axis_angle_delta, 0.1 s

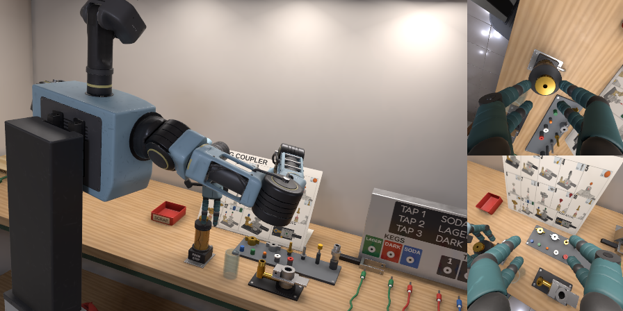R 522 -274 1135, 49 42 -76, 65 -76 0, 72, tips 19 -44 131, 19 44 131, -19 44 131, -19 -44 131. L 421 -107 1017, 0 0 -100, 78 62 0, 40, tips 18 28 131, 19 -28 131, -19 -28 131, -19 27 131. Base. Camera -719 -968 1730, 78 54 -33, 60 -79 11

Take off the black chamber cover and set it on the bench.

right position: 0.0 0.0 0.0; gripper: 7.2; thumb: 0.0 0.0 -0.1; index: 0.0 0.0 0.0; middle: 0.0 0.0 0.0; ring: 0.0 0.0 0.0
left position: -0.8 -0.4 0.0; rotation: 0.00 0.00 -1.00 26.0; gripper: 2.4; thumb: 0.0 -0.6 0.0; index: 0.0 0.6 0.0; middle: 0.0 0.5 0.0; ring: 0.0 -0.5 0.0
base: 0.0 0.0 0.0
